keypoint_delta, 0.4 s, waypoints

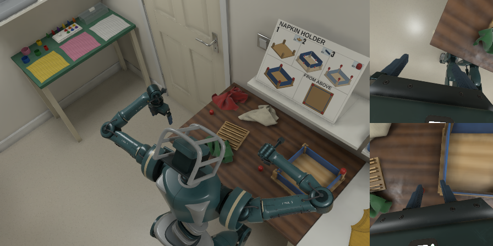R 231 1482 887, 24 91 34, 82 0 -57, 44. L -328 1411 1159, -1 100 0, 81 1 -59, 110. Base. Camera 2369, -11 78 61, 99 14 0

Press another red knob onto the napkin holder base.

R455533516492502498495502503 L500500500
